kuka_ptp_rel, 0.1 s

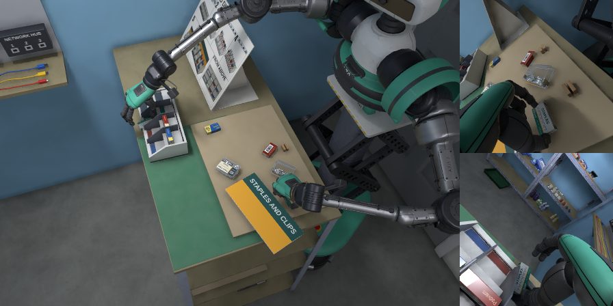R joints 101 16 -134 41 116 -32 11, 735 -201 935, 3 -7 -100, 98 18 2, 59, tips 14 10 125, 24 84 126, 6 83 126, -10 40 66, -21 39 59. L joints 34 73 -45 114 103 -62 -62, 371 221 887, 0 -1 -100, -4 100 -1, 31, tips 15 -15 124, 15 -77 125, 7 -44 63, -10 -42 56, -22 -42 51. Torso joints 294. Base. Camera 756 674 1926, -21 -53 -82, -94 34 3

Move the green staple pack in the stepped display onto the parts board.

R: PTP_REL {A1 -0.29, A2 -0.10, A3 0.11, A4 -0.29, A5 -0.01, A6 0.06, A7 -0.12}
R: GRIP(59.2)
L: GRIP(16.0)
L: SET_thumb({thumb_x 1.0, thumb_y -0.7, thumb_z 0.1})
L: SET_middle({middle_x 0.0, middle_y -1.0, middle_z 0.1})
L: SET_ring({ring_x -0.9, ring_y -0.8, ring_z 0.4})
L: SET_little({little_x -0.4, little_y 0.0, little_z -1.1})
